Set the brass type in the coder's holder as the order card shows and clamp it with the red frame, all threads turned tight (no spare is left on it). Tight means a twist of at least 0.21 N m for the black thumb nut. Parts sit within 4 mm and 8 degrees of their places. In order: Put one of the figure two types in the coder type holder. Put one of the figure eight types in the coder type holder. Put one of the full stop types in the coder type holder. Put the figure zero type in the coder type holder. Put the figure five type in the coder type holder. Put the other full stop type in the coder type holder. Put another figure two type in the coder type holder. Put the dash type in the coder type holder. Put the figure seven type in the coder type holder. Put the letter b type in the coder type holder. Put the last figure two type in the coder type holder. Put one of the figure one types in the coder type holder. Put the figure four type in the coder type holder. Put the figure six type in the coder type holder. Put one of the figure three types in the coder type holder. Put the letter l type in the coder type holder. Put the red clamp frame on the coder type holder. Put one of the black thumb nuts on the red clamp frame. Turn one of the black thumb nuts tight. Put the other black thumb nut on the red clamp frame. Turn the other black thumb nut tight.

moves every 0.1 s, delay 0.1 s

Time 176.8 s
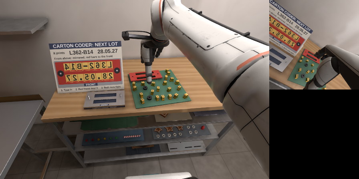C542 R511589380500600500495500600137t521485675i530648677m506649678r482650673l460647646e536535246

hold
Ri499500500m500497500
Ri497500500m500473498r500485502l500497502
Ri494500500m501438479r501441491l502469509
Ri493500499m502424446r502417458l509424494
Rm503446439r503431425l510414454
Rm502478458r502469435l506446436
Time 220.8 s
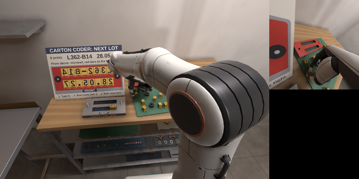C542 R503639392497600498579504562011t529535677i530574675m509562605r486557594l469556587e523536282

Rt499510499i498490497
Rt499513498i499489496
Rt500513497i500488495
Rt502512497
hold
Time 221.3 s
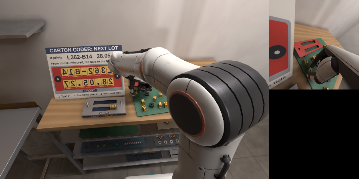C542 R503639392497600498579504562010t528537678i529573676m509562605r486557594l469556587e523536282

hold
R501489499
R500478499
R493468496500496501500
R486465492499491502500
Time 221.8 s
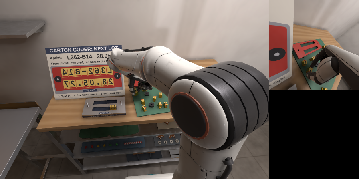C543 R503634392497600498579504562010t529536678i530572676m509562605r486557594l469556587e524536280

R480474487498487502500
R476486485498483502500
R475494485497482502500
R476496485497482502500
R477497486498481502500
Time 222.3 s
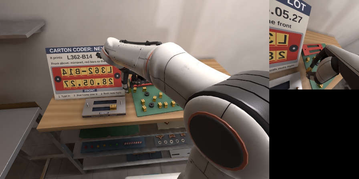C542 R490623385496600493557509581010t529536678i530572676m509562605r486557594l469556587e528534271

R478498487498482502500
R479500487497482502500
R478502487497482502500
R477503486497482502500
R476504486497482502500
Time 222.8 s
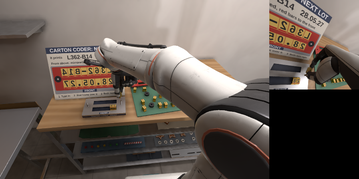C542 R477623377498599487526514596010t529536678i530572676m509562605r486557594l469556587e529534268

R476506485497482501500
R476508485497483501500
R479508487498487501500
R485506491498491501500
R492503495499495502500
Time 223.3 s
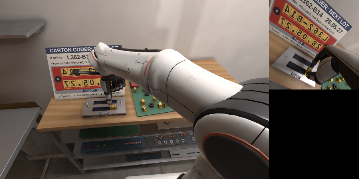C542 R464627370503598482496518598010t529536678i530572676m509562605r486557594l469556587e528534268

hold
hold
hold
hold
hold
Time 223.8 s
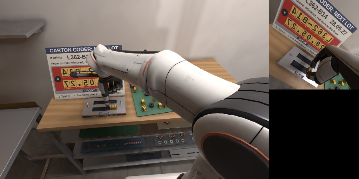C542 R463628369502598481493519598010t529536678i530572676m509562605r486557594l469556587e528534268

hold
R502499500
hold
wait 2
R500502498500500499500
R499506498501499499500
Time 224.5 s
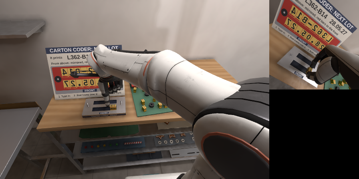C542 R463628369502598481493519598010t529536678i530572676m509562605r486557594l469556587e529534268

R500511498
R501514499501500500500
R501513499
R501509499
R501505500
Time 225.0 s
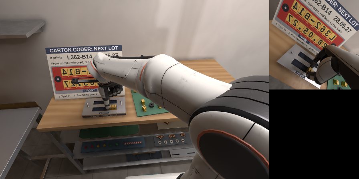C542 R463635369503598483493518598010t529536678i530572676m509562605r486557594l469556587e528534269

R501502501
R501500502
hold
R501499500502500500500
R501500498504500500500
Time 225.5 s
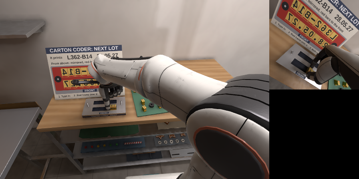C542 R463636370503598483493517598010t529536678i530572676m509562605r486557594l469556587e527534270

R502500496506500500500
R502501496507500501500
R502500496506500501500
R502500496504500500500
R501500498502500500500
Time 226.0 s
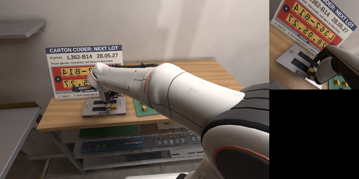C542 R463637369502600493493507600010t529536678i530572676m509562605r486557594l469556587e530534266

hold
hold
hold
Rt503493500i500509502
Rt505488499i500510502
R501499499t506484499i500510503
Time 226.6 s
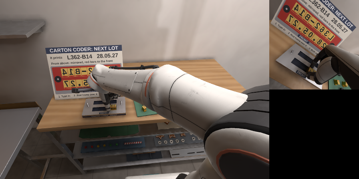C542 R463637368502600494493506600011t529535678i529573676m509562605r486557594l469556587e531534265

Rt501494500i500506502
Rt497505500i500500501
Rt495510500
Ri500497499
Rt498504500
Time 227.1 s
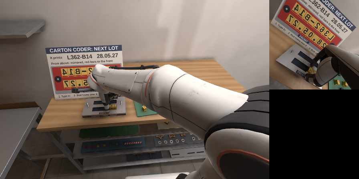C542 R463637368502600494493506600022t531529677i530582679m509562605r486557594l469556587e531534265

hold
hold
R501489500
R504478500
R517473500501496501500
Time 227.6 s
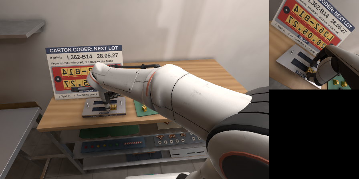C542 R464634368502600494493506600018t529533677i529580678m509562605r486557594l469556587e531534264

R532476500500492501500
R543484501500489500500
R548492501500487500500
R546498501500487501500
R543500501501488501500
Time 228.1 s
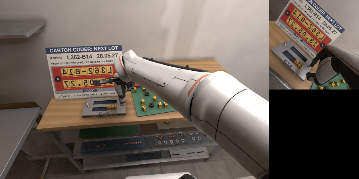C542 R483625369502600495475505597017t529533677i529580678m509562605r486557594l469556587e538534252

R542503500501488500500
R543506500500488500500
R542509501500489500500
R535509501500491499500
R526508500500494499500
